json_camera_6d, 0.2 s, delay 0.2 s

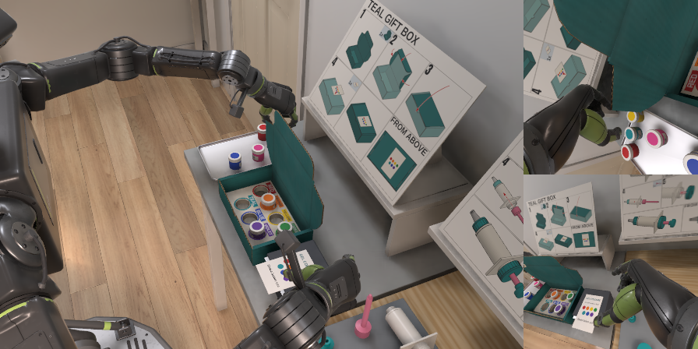R 97 157 893, -21 0 98, 96 -20 21, 64, tips 15 -6 124, 16 101 125, 6 44 74, -10 40 66, -21 39 59. L 47 -132 1358, 5 46 89, -99 -10 10, 24, tips 14 -20 124, 15 -75 126, 6 -44 74, -10 -40 66, -21 -39 60. Base. Camera 951, -1 -73 -68
{"right": {"position": [0.097, 0.157, 0.893], "rotation": [-0.196, -0.980, -0.041, 0.957, -0.201, 0.210], "gripper": 0.064, "thumb": [0.015, -0.006, 0.124], "index": [0.016, 0.101, 0.125], "middle": [0.006, 0.044, 0.074], "ring": [-0.010, 0.040, 0.066], "little": [-0.021, 0.039, 0.059]}, "left": {"position": [0.047, -0.132, 1.358], "rotation": [-0.135, 0.884, -0.447, -0.990, -0.098, 0.105], "gripper": 0.024, "thumb": [0.014, -0.020, 0.124], "index": [0.015, -0.075, 0.126], "middle": [0.006, -0.044, 0.074], "ring": [-0.010, -0.040, 0.066], "little": [-0.021, -0.039, 0.060]}, "base": [0.000, 0.000, 0.000]}

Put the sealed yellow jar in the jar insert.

{"right": {"position": [0.097, 0.156, 0.893], "rotation": [-0.197, -0.980, -0.040, 0.957, -0.201, 0.210], "gripper": 0.064, "thumb": [0.015, -0.007, 0.124], "index": [0.016, 0.100, 0.125], "middle": [0.006, 0.044, 0.074], "ring": [-0.010, 0.040, 0.066], "little": [-0.021, 0.039, 0.059]}, "left": {"position": [0.053, -0.094, 1.394], "rotation": [-0.134, 0.887, -0.442, -0.989, -0.094, 0.112], "gripper": 0.024, "thumb": [0.014, -0.020, 0.124], "index": [0.015, -0.074, 0.125], "middle": [0.006, -0.044, 0.074], "ring": [-0.010, -0.040, 0.066], "little": [-0.021, -0.039, 0.059]}, "base": [0.000, 0.000, 0.000]}
